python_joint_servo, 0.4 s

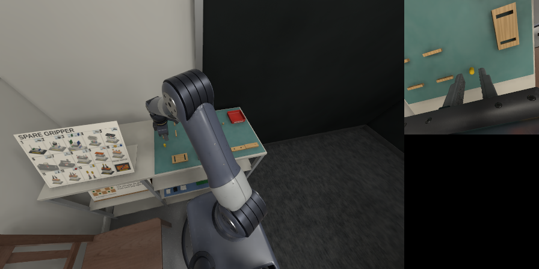R joints -27 46 76 0 58 117, 518 238 115, 0 -1 -100, -100 0 0, 28. Torso joints 514. Base. Head -13 52. Camera 14 152 732, 60 -15 -79, -23 -97 1
arm.servo_j([-0.465, 0.804, 1.324, -0.004, 1.011, 2.039])
arm.gripper.move(0.028)
torso.move(0.514)
base.move(0.000, 0.000, 0.000)
head.move(-0.230, 0.906)

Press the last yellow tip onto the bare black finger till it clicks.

arm.servo_j([-0.495, 0.939, 1.267, 0.005, 0.927, 2.073])
